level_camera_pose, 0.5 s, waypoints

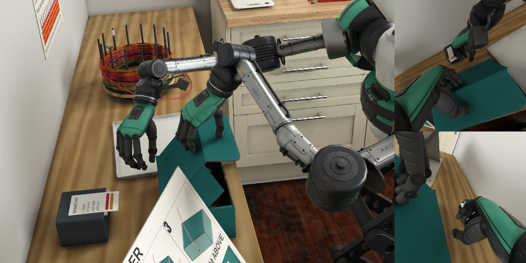R -168 717 1096, 11 98 -15, -54 -7 -84, 23, tips 15 28 124, 21 66 125, 4 66 125, -12 66 122, -28 68 109. L -25 642 1072, 13 98 17, 97 -17 19, 51, tips 15 -13 124, 21 -80 125, 4 -80 125, -12 -81 122, -28 -83 109. Base. Camera 856, -3 51 86, 100 6 0
R458679524511598485446493416023t500500500i500500500m500500500r500500500l500500500 L494661518513598517597483519051t500500500i500500500m500500500r500500500l500500500 B500500500

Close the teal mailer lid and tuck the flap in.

R459692514506599489458493409023t501500500m500499500r500499500 L494661518514598518597483519051m501501500
